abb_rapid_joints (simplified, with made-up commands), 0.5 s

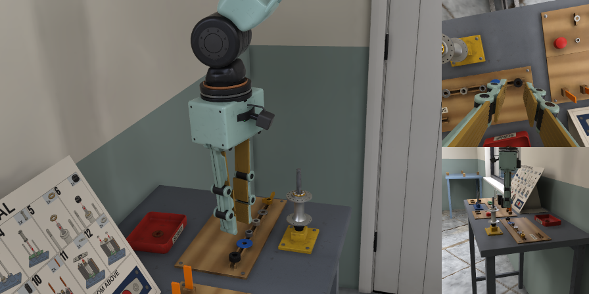R joints -2 45 94 -1 42 -160, 859 23 110, -2 -1 -100, 30 95 -1, 34. Torso joints 164. Camera 548 862 612, 34 -86 -37, -94 -35 -6
MoveAbsJ [-1.8,44.8,93.7,-0.7,42.5,-160.5], v10, fine, tool0;
g_MoveTo 34.2;
Set_torso [163.9];

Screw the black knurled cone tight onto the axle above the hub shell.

MoveAbsJ [-2.0,47.9,94.8,-0.1,37.3,-160.8], v150, fine, tool0;
